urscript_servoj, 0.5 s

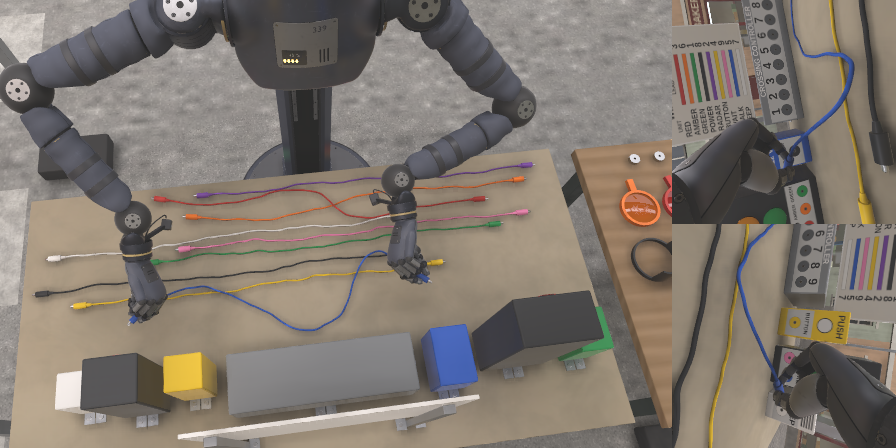R joints 66 73 -107 105 -11 -35 42, 540 -420 70, 50 -56 -66, 73 69 -3, 2, tips 14 35 124, 16 59 125, 7 45 63, -10 42 56, -22 41 51. L joints 32 46 -72 117 -22 -71 23, 522 214 87, 58 59 -56, -74 67 -5, 2, tips 14 -35 124, 16 -59 125, 6 -45 63, -10 -42 56, -22 -41 51. Torso joints 771. Base. Camera 867 -47 1274, -38 6 -92, 11 99 2
servoj([1.1539, 1.2736, -1.8641, 1.8406, -0.1956, -0.6084, 0.7335]) # right
rq_move(250) # right
set_thumb([0.014, 0.035, 0.124]) # right
set_index([0.016, 0.059, 0.125]) # right
set_middle([0.007, 0.045, 0.063]) # right
set_ring([-0.010, 0.042, 0.056]) # right
set_little([-0.022, 0.041, 0.051]) # right
servoj([0.5669, 0.8112, -1.2641, 2.0441, -0.3791, -1.2331, 0.3996]) # left
rq_move(251) # left
set_thumb([0.014, -0.035, 0.124]) # left
set_index([0.016, -0.059, 0.125]) # left
set_middle([0.006, -0.045, 0.063]) # left
set_ring([-0.010, -0.042, 0.056]) # left
set_little([-0.022, -0.041, 0.051]) # left
set_torso([0.771])
set_base([0.000, 0.000, 0.0000])

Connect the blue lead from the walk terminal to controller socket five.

servoj([1.1843, 1.2929, -1.8502, 1.6657, -0.2930, -0.1606, 0.6280]) # right
rq_move(254) # right
set_thumb([0.016, 0.046, 0.121]) # right
set_index([0.018, 0.048, 0.122]) # right
set_ring([-0.010, 0.044, 0.055]) # right
servoj([0.7031, 0.6143, -1.3614, 1.9462, -0.2403, -1.1171, 0.1917]) # left
rq_move(255) # left
set_thumb([0.015, -0.047, 0.121]) # left
set_index([0.017, -0.048, 0.122]) # left
set_ring([-0.010, -0.043, 0.055]) # left
set_little([-0.022, -0.042, 0.051]) # left
set_torso([0.770])
set_base([0.000, 0.000, -0.0002])
